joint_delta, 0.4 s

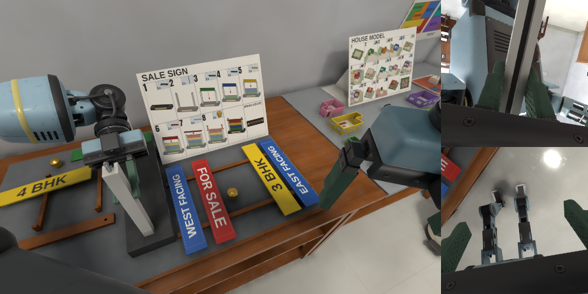R joints 118 32 -58 126 -68 115 -81, 341 -131 345, 0 1 -100, 0 -100 -1, 110. L joints 116 62 -106 102 -27 96 -108, 335 246 224, -74 -56 -37, 60 -80 0, 24. Torso joints 415. Base. Head 15 46. Camera 187 21 563, 67 18 -72, 26 -97 0

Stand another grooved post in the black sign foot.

L490497499496494497493476
